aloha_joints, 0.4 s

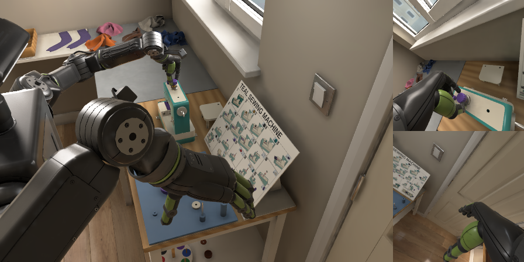R joints 8 117 32 111 -67 82 -146, 360 -334 511, 0 0 -100, 100 0 0, 96, tips 15 -12 123, 21 106 124, 4 106 125, -13 107 122, -28 104 102. L joints 50 65 -34 100 41 -97 65, 501 473 247, 0 0 -100, -66 -75 0, 14, tips 15 -26 124, 15 -67 125, 6 -43 74, -10 -41 66, -21 -39 59. Torso joints 425. Base. Camera 261 -632 930, 22 73 -64, 96 -30 -1
[0.872, 1.127, -0.588, 1.747, 0.711, -1.701, 1.129, 0.15, 0.015, -0.026, 0.124, 0.015, -0.067, 0.125, 0.006, -0.043, 0.074, -0.010, -0.041, 0.066, -0.021, -0.039, 0.059, 0.148, 2.048, 0.563, 1.940, -1.176, 1.437, -2.552, 1.00, 0.015, -0.012, 0.123, 0.021, 0.106, 0.124, 0.004, 0.106, 0.125, -0.013, 0.107, 0.122, -0.028, 0.104, 0.102, 0.425, 0.000, 0.000, 0.000]

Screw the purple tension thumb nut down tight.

[0.872, 1.127, -0.588, 1.746, 0.712, -1.701, 1.128, 0.00, 0.016, -0.040, 0.121, 0.017, -0.053, 0.122, 0.006, -0.043, 0.072, -0.010, -0.041, 0.064, -0.021, -0.039, 0.057, 0.148, 2.048, 0.563, 1.940, -1.176, 1.437, -2.552, 1.00, 0.015, -0.012, 0.123, 0.021, 0.106, 0.124, 0.004, 0.106, 0.125, -0.013, 0.107, 0.122, -0.028, 0.104, 0.102, 0.425, 0.000, 0.000, 0.000]
